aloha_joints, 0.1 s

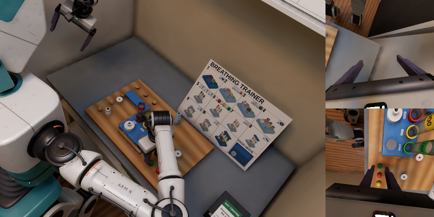R joints 96 90 -100 131 -92 87 -32, 310 -369 82, 0 0 -100, 96 -29 0, 39. L joints 139 8 -137 82 -47 95 -116, 455 194 271, -12 44 -89, -30 84 45, 128. Torso joints 333. Base. Camera -121 -554 993, 57 25 -78, 55 -82 14
[2.419, 0.139, -2.395, 1.436, -0.829, 1.660, -2.030, 1.00, 1.673, 1.568, -1.737, 2.284, -1.614, 1.521, -0.559, 0.30, 0.333, 0.000, 0.000, 0.000]

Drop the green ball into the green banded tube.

[2.419, 0.139, -2.395, 1.436, -0.829, 1.660, -2.029, 1.00, 1.666, 1.568, -1.741, 2.284, -1.623, 1.512, -0.558, 0.30, 0.333, 0.000, 0.000, 0.000]
